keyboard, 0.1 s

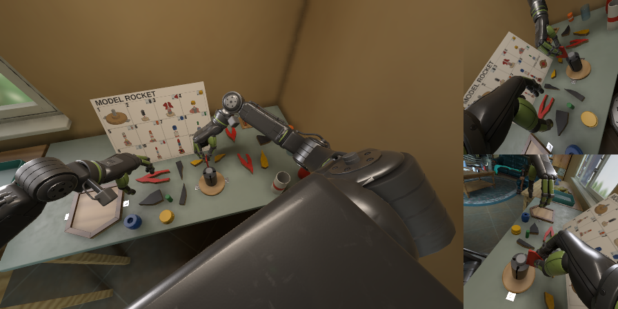R -94 536 342, -1 91 -41, -98 -8 -15, 0, tips 15 40 124, 23 51 126, 6 52 125, -10 43 56, -22 42 51. L -280 483 226, 0 100 0, -41 0 -91, 62, tips 15 -8 125, 24 -85 126, 7 -85 126, -10 -40 66, -22 -39 60. Base. Camera 675, 0 83 55, 100 0 0

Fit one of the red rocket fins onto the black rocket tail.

R> d1 f3 s1
